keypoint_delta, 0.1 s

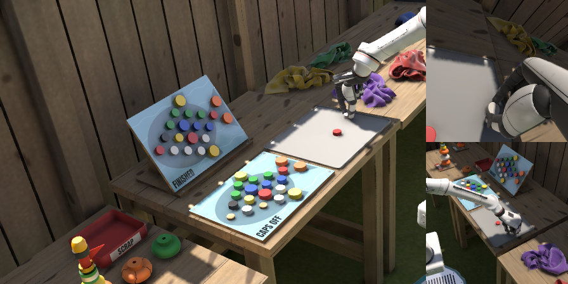R 362 916 1780, 1 100 0, -23 0 97, 11, tips 21 43 176, 22 89 178, 9 62 100, -14 57 89, -30 56 80. Base. Camera 1764, -8 47 88, 99 16 0

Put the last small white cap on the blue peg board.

R494482493498500510503500489t501511497i501490497m500500496r500501496l501501497 B500500500
